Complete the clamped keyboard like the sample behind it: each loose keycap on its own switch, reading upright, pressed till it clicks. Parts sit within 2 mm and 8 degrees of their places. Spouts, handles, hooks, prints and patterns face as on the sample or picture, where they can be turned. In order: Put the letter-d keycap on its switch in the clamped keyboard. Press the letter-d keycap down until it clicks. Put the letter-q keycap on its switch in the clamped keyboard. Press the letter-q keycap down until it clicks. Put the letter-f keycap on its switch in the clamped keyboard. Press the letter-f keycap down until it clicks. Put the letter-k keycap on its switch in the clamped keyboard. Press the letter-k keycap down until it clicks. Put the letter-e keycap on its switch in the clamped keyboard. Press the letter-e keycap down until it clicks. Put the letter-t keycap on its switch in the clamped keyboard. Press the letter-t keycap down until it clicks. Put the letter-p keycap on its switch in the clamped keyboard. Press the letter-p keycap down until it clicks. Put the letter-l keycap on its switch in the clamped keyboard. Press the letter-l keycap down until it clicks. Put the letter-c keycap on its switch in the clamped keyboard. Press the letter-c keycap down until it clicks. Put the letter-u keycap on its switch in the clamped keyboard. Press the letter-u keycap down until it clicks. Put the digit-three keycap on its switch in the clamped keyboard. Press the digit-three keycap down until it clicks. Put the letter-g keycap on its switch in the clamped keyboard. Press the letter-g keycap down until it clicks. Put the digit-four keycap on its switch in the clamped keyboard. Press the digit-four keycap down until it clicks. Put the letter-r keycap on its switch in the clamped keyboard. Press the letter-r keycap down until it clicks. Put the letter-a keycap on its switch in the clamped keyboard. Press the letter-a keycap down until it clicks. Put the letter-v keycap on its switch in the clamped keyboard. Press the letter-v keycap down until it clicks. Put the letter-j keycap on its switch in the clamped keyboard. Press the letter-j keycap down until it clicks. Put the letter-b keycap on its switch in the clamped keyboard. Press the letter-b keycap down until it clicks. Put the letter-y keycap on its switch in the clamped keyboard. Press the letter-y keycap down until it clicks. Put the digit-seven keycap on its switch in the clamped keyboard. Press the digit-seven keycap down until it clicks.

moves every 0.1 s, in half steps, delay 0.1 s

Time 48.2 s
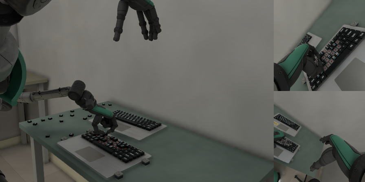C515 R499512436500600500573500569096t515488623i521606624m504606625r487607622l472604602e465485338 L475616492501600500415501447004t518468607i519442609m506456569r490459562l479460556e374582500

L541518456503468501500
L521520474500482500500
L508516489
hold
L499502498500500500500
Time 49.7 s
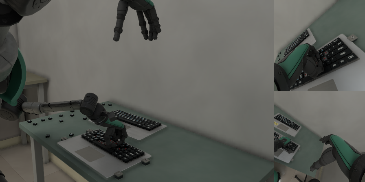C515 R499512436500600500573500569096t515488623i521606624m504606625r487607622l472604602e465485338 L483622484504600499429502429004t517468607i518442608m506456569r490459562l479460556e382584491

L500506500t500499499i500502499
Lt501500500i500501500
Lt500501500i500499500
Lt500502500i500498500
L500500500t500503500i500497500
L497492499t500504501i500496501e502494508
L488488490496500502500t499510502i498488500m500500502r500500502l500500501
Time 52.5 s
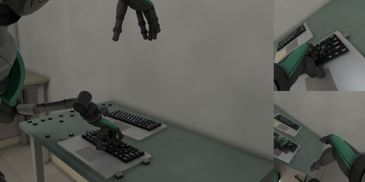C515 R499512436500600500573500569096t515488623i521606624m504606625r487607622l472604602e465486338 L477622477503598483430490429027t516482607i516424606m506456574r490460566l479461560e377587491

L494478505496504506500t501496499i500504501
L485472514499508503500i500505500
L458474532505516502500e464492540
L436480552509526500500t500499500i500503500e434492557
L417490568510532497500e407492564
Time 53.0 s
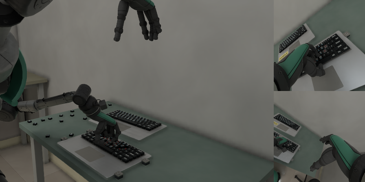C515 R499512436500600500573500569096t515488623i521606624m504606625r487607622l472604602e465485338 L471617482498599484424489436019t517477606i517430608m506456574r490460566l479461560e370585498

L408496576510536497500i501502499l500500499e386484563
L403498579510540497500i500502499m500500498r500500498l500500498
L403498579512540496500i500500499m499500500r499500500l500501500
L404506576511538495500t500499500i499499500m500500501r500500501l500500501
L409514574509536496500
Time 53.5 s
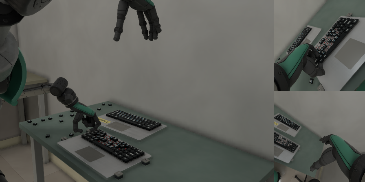C515 R499512436500600500573500569096t515488623i521606624m504606625r487607622l472604602e465485338 L449616501498600494408496462018t517477606i517432607m506456573r490460565l479461558e344580511

L426528559507530496500i500499501
L450538543505520497500
L472538525504510498500
L487528511502504499500
L496516502
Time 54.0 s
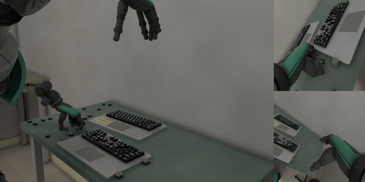C515 R499512436500600500573500569096t515488623i521606624m504606625r487607622l472604602e465485338 L431624515501600500401501484017t517475606i517430608m506456575r490460566l479461560e322569514

hold
hold
hold
L502504499t501495500i501505500
L504510498498502501500
Li500505500
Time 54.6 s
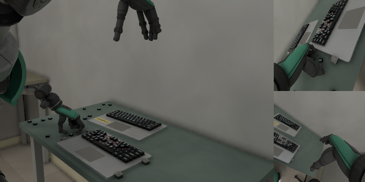C515 R499512436500600500573500569096t515488623i521606624m504606625r487607622l472604602e465485338 L431626515501600500401501485014t517473606i518433608m506456575r490460566l479461560e323570514

L502504499i500505500
Lt500499500i500505500
Lt500498500i501505500
Lt500497500i501505500
Lt500496500i501505500
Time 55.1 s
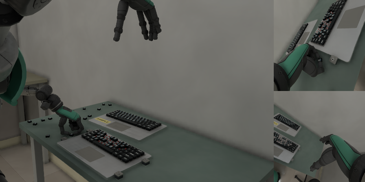C515 R499512436500600500573500569096t515488623i521606624m504606625r487607622l472604602e465485338 L432627515501600500401501485006t518469606i518440608m506456575r490460566l479461560e323570514

Lt500501500i500501499
Lt500499499i500502498m500500498r500500498l500500498
L500498500t500498499i500503498m500500497r500500497
L502488499t500497499m500500497l500500497
L506474499502506499500m500500497r500500497
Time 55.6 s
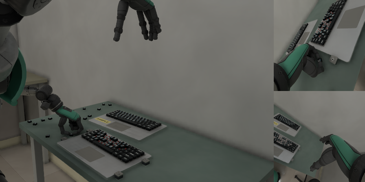C515 R499512436500600500573500569096t515488623i521606624m504606625r487607622l472604602e465485338 L432626515501600500401501485005t518468607i518441608m506456572r490460564l478461558e323570514

L526458494502520499500l500499498
L551448486500536500500m500500498
L578462477498556501500
L599480474498570501500
L608492471500576500500
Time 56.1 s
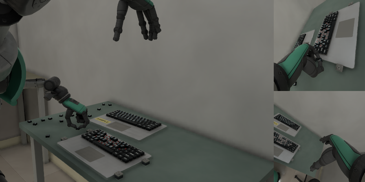C515 R499512436500600500573500569096t515488623i521606624m504606625r487607622l472604602e465485338 L445617512501600499402501518004t518468607i518441608m507456569r490460562l478460556e341571518

L604498471502576499500
L587508473501564497500
L566516481499548498500
L539518489499530498500
L520516495502516499500
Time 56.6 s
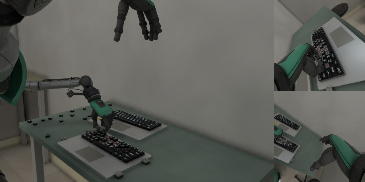C515 R499512436500600500573500569096t515488623i521606624m504606625r487607622l472604602e465485338 L468619505500600498427501569004t518468607i518441608m507456569r490460562l478460556e371570513

L505512497502506499500
L500504500
hold
hold
hold
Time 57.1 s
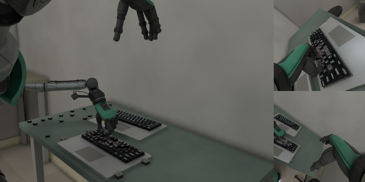C515 R499512436500600500573500569096t515488623i521606624m504606625r487607622l472604602e465485338 L470620505501600499430501572004t518468607i518441608m507456569r490460562l478460556e373570513

hold
hold
L499500503
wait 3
L499502498500498500500
L498506496498496501500
L496512497
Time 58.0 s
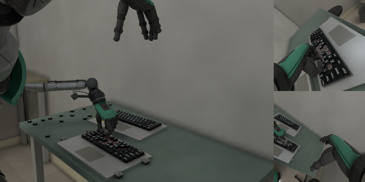C515 R499512436500600500573500569096t515488623i521606624m504606625r487607622l472604602e465485338 L469621505501600499430501571004t518468607i518441608m507456569r490460562l478460556e372570513

L499512498
L500508500
hold
hold
L500504500t499500499i500502499
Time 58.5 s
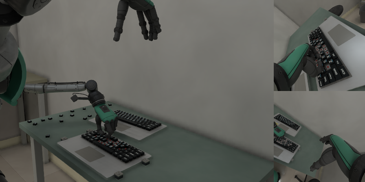C515 R499512436500600500573500569096t515488623i521606624m504606625r487607622l472604602e465485338 L469623504500600498429502571004t518467606i518441609m507456569r490460562l478460556e372571512

Lt500500501i500501500
Lt500501500i500499500
L500502500t500502501i500498500
L500498500t500503501i500497500
L498490501501500502500t500505502i499497500
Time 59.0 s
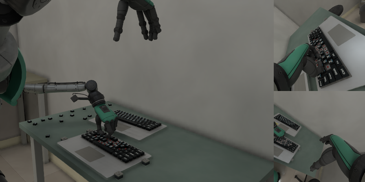C515 R499512436500600500573500569096t515488623i521606624m504606625r487607622l472604602e465485338 L469623504500600498429502571005t518468606i518439609m507456569r490460562l478460556e372571512

L490486512501500506500t499510501i499491499m500500502r500500502l500500501
L482488522501500511500t498513500i498487499m500500503l500500502
L477494527502500513500t498511501i499487499m500500504
L479496526502500513500t499506500i499492500r500500502l500500502
L487498515
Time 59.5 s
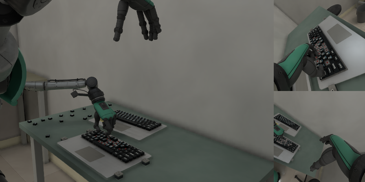C515 R499512436500600500573500569096t515488623i521606624m504606625r487607622l472604602e465485338 L465621509493600499429495571027t516483608i516425608m507456573r490460564l478460558e372568514

Lm500500501r500500502
Ll501501501
hold
L500500500499500503500
L496506502500500513500
L495512503501498520500
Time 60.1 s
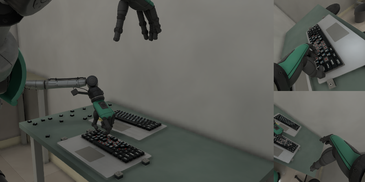C515 R499512436500600500573500569096t515488623i521606624m504606625r487607622l472604602e465485338 L464621510488599499430492571029t516484607i516423608m507456574r490460566l479461559e374567514

L495526503503498514500
L495538503501500506500
L493538504
Li499497504
L490532507
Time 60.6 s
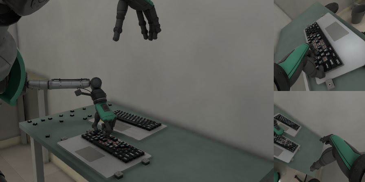C515 R499512435500600500573500569096t515488623i521606624m504606625r487607622l472604602e465485338 L464623510483598498430489570028t516484607i517425603m507456574r490460566l479461559e377566512

Li499495506
L489528505t500496499i499499505
L493506504t500494500i499502505
L494484501i500502504
L489476505i500503502
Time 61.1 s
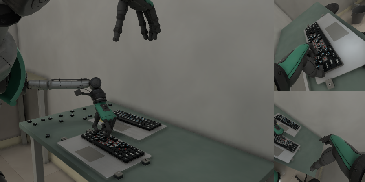C515 R499513436500600500573500569096t515488623i521606624m504606625r487607622l472604602e465486338 L463622510481598498430488570024t516479607i516425607m507456574r490460566l479461559e377566513

L479472512503502501500t501498500i501505500e478488520
L452474526501502497500e452492528
L425480542500504496500t500503500i500501500e424498531
L405488556498506492500t500500499i500502499m500500498r500500498l500500499e405500529
L394496566498506492500t500501500i500501500m499500500r499500500l500500501
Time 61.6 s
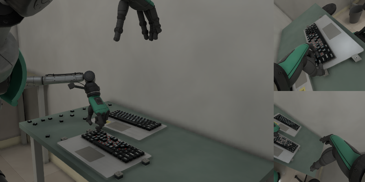C515 R499512436500600500573500569096t515488623i521606624m504606625r487607622l472604602e465485338 L451616518483599500431488572020t517478607i517430608m507456574r490460566l479461559e361565520

L389498568498506492500t500499499i500502499m500500499r500500499l500500499
L386498567498508492500t500498500i500500501m500500501r500500501l500500501
L388500566499508494500i500501500l500500499
L388500566499506494500t500498500i500501500m500500498r500500499l500500499
L388500566498506492500i500499500m500500501r500500501l500500501
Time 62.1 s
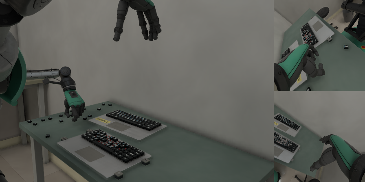C515 R499512436500600500573500569096t515488623i521606624m504606625r487607622l472604602e465485338 L421616536492600500435494576017t517476606i517432607m506456574r490460566l479461559e335562523

L388502566498506492500m500500501r500500501l500500501e428468500
L391508565499506494500
L397514562497506495500t500501500
L417526550497506495500
L442538535498504496500
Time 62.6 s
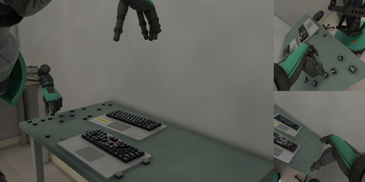C515 R499512436500600500573500569096t515488623i521606624m504606625r487607622l472604602e465486338 L393618553499600499439500579017t517475606i517430607m506456574r490460566l478461560e320556521

L468538520
L487528509500502500500
L496514502
hold
hold
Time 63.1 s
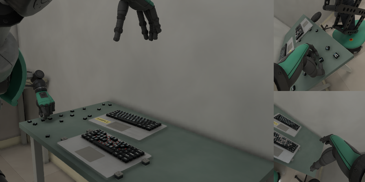C515 R499512436500600500573500569096t515488623i521606624m504606625r487607622l472604602e465486338 L386625557501600498441502581018t517476606i517430607m506456574r490460566l478461560e321557521

L500506496t500498500i500503500
L502512495t501495500i501505500
L500510496
Li500505500
L500500500t500498500i500505500
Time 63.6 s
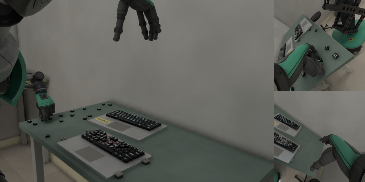C515 R499512436500600500573500569096t515488623i521606624m504606625r487607622l472604602e465486338 L386627556500600498441502581011t518472606i518435608m506456574r490460566l478461560e320558521

Li500505500
Lt500498500i501505500
Lt500497500i501505500
Lt500496500i501505500
Lt500499500i500501500
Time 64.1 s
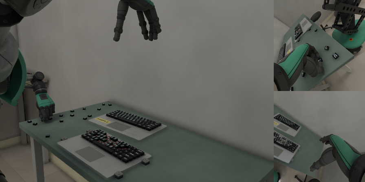C515 R499512436500600500573500569096t515488623i521606624m504606625r487607622l472604602e465486338 L387627556500600498441502581005t517469607i519442608m506456574r490460566l478461560e321558521

L500498500t500499499i500502499m500500499r500500498l501500499
L502488499m500500497r500500497l501500498
L510472493500498500500t500498499i500503499l501500497
L533456477m500500497r500500497
L559448462500498500500
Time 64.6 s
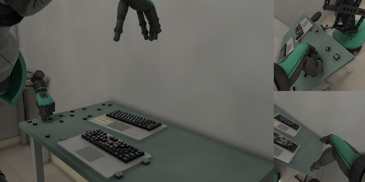C515 R499512436500600500573500569096t515488623i521606624m504606625r487607622l472604602e465486338 L388623555500600498440501580005t517468607i518442609m506456571r490460564l479461557e320557521

L587460446500496500500e519502506
L605480433500496500500e537514506
L613494426500496500500i501504498m500500499r500499499l500499499
L613498426499494498500
L612500425499494498500
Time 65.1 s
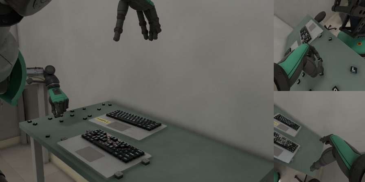C515 R499512436500600500573500569096t515488623i521606624m504606625r487607622l472604602e465485338 L414616538500600499437501578004t517468607i518442609m506456570r490459562l479460556e330561522

L613500426
L613498426502496499500
L613500426500494500500e583518492
L613500426499494498500e588512488
L611500427501494497500
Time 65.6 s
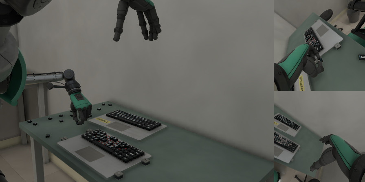C515 R499512436500600500573500569096t515488623i521606624m504606625r487607622l472604602e465486338 L445616518500600498434501575004t517468607i518442609m506456569r491459561l479460556e353567520

L610500428501494497500
L605504433
L590510442502496499500
L569516455
L542518473499498498500
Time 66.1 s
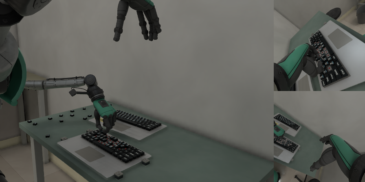C515 R499512436500600500573500569096t515488623i521606624m504606625r487607622l472604602e465485338 L472618501500600499431501572004t517468607i518442609m506456569r491459561l479460556e376569512

L521518488499498498500
L507512496
hold
hold
hold
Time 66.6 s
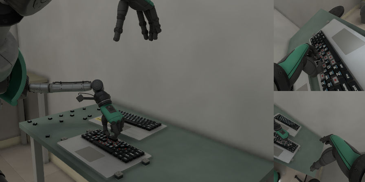C515 R499512436500600500573500569096t515488623i521606624m504606625r487607622l472604602e465485338 L476621498501600499430501572004t517468607i518442609m506456569r491459561l479460556e379569510

L499504498
L499508498499500503500
L499512498
L500512500
hold
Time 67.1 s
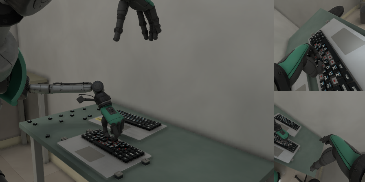C515 R499512436500600500573500569096t515488623i521606624m504606625r487607622l472604602e465485338 L476623498499600498430501572004t518468607i519442609m506456569r491459561l479460556e379570509

hold
L499504498i500503498
Lt500499500i500501500
Lt500501500i500499500
Lt500502500i500499500
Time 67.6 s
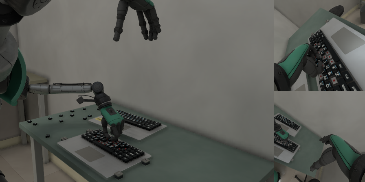C515 R499512436500600500573500569096t515488623i521606624m504606625r487607622l472604602e465485338 L476623498500600498430501572005t518468607i518441609m506456569r491459561l479460556e379570509

L500496500t500503501i500498500
L498490501t500503500i500497500
L490486512500498504500t499505500i499493500m500500501r500500501l500500501
L480488523501498511500t499509500i498488499m500500503r500500502l500500502
L477492527502500513500t498511501i498485499m500500504r500501503l500501502
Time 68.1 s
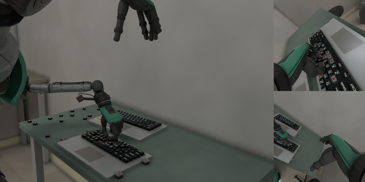C515 R499512436500600500573500569096t515488623i521606624m504606625r487607622l472604602e465485338 L474621500496600499430498571015t517475607i517434608m506456570r491459562l479460556e379569510

L478498524501500511500t499509500r500500502l500501503
L486500516501500506500m500500502r499500502l500500502
Ll500500501
Lr500500501l500500501
Lr500500501
L500500500501500502500
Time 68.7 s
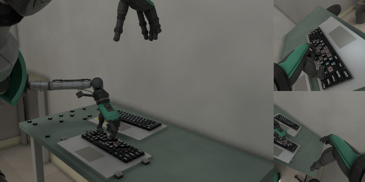C515 R499512436500600500573500569096t515488623i521606624m504606625r487607622l472604602e465485338 L471621503491600499430494571030t516484607i516423608m506457574r490460565l478461560e378567511

L496504502502500513500
L495510503502498521500
L497524504501498515500
L495538503
L493538504i499498502
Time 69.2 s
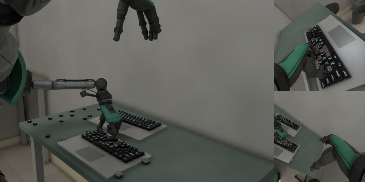C515 R499512435500600500573500569096t515488623i521606624m504606625r487607622l472604602e465485338 L470623503482598499430488571028t516484607i517426604m506457574r490459566l478461560e383566509

hold
Li498495506
Li498495507
L492528506t501496499i499499506
L493506504504500507500i499502504
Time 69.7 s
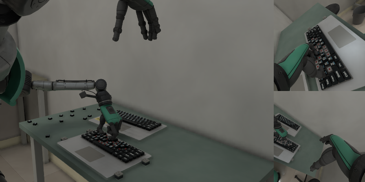C515 R499512435500600500573500569096t515488623i521606624m504606625r487607622l472604602e465485338 L470623503483599498430489571027t516483607i517426604m506457574r490459566l478461560e383566509

L495484503t501495500i500502504e499486512
L492476506503496505500t500496500i500503502
L484472512502490499500i500504500
L461476530501478497500t500498500i500503500
L441480547502466495500
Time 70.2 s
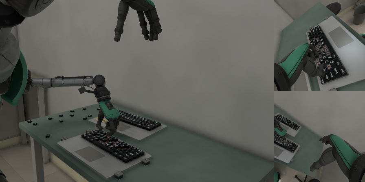C515 R499512436500600500573500569096t515488623i521606624m504606625r487607622l472604602e465486338 L466618507481598498425487564019t517477606i517430608m506457574r490459566l478461560e376565514

L423488565501456493500t500501500
L412496575500448491500t500499499i500502499m500500498r500500498l501500498
L408498576503446492500t500501500i500501500m500500501r500501500l501500500
L409500574504446494500t500499500i500502500m500500499r500500499l500500499
L409500574504446494500i500499500m500500501r500500501l500500501e381474507
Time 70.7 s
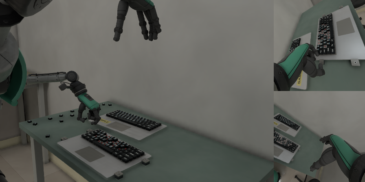C515 R499512436500600500573500569096t515488623i521606624m504606625r487607622l472604602e465486338 L444616526491599494403492523018t517477606i517432608m506457574r490460565l479461559e343566521

L409500574505446493500t500499500i500499500
L410500576505446493500
L410502576506448495500
L413506572506448495500
L419516567507450496500
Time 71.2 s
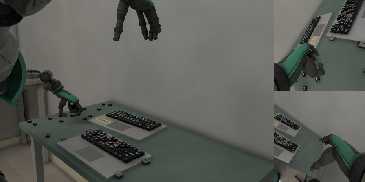C515 R499512436500600500573500569096t515488623i521606624m504606625r487607622l472604602e465486338 L420617546500600497404499473018t517476606i517431608m506457574r490460566l479461560e316555520

L436528552505462497500
L455538536504474498500
L475536521502484499500
L491528509
L498514501501498502500
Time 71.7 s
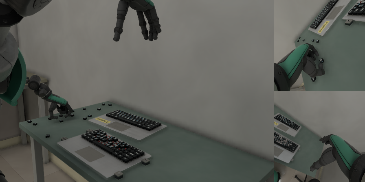C515 R499512436500600500573500569096t515488623i521606624m504606625r487607622l472604602e465486338 L409625555502600500412502452018t517476606i517431608m506457574r490460566l479461560e310552518

L500504500
hold
hold
L502504499t500497500i500503500
L503510501t501495500i501505500
L503508501
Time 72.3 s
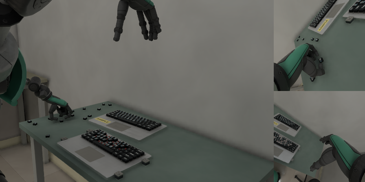C515 R499512436500600500573500569096t515488623i521606624m504606625r487607622l472604602e465485338 L409626555501600501412501452016t517475606i517432608m506457574r490460566l479461560e311553518

L500504500i501505500
Lt500498500i500505500
Lt500498500i500505500
Lt500497500i500505500
Lt500497500i500505500
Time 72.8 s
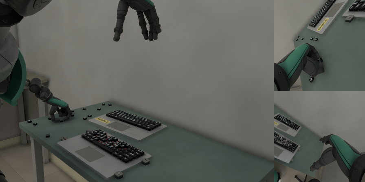C515 R499512436500600500573500569096t515488623i521606624m504606625r487607622l472604602e465485338 L409627555501600501412501452007t517470606i518440608m506457574r490460566l479461560e311554518

Lt500497500i501505500
Lt500500499i500501499
L500498500t500499498i500501498m500500498r500500498l500500498
L504488498m500500497r500500497
L508474494t500498499i500503499m500500497l501500497
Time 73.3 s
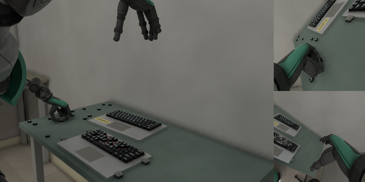C515 R499512436500600500573500569096t515488623i521606624m504606625r487607622l472604602e465486338 L409626555501600501412501452005t517469606i518441608m507456573r490460565l478461559e311553518

L524458477500498500500m500500497r500499498
L546450457500494500500
L570460439500492500500
L585478424500492500500
L592492419500492500500e576562500
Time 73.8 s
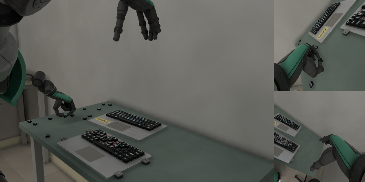C515 R499512436500600500573500569096t515488623i521606624m504606625r487607622l472604602e465485338 L421617545501600501414501448005t517468606i518441608m507456569r490459562l479461557e318560519

L593498418500492500500e585560496
L593500416500492500500
L593500416500492500500
L593500416502492499500
L593500416502492499500
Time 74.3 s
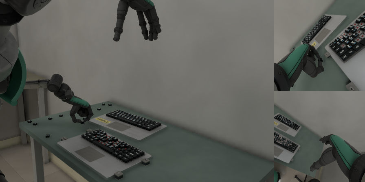C515 R499512436500600500573500569096t515488623i521606624m504606625r487607622l472604602e465485338 L446616522501600501419501442005t517468606i518441608m507456569r490459562l479461557e344575515

L593500416500492500500e607528468
L592498419500492500500e607518463
L592498419500492500500e605512455
L591500417499490498500e603504447
L589502418501492497500
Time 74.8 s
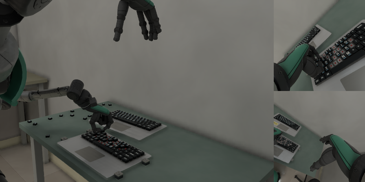C515 R499512436500600500573500569096t515488623i521606624m504606625r487607622l472604602e465485338 L471616500500600501423501436005t517468606i518441608m507456569r490459562l479461557e373580503

L585504423502492499500
L572510433500494500500
L557516448499496498500
L536518469499496498500e534488474
L517516485e519488493
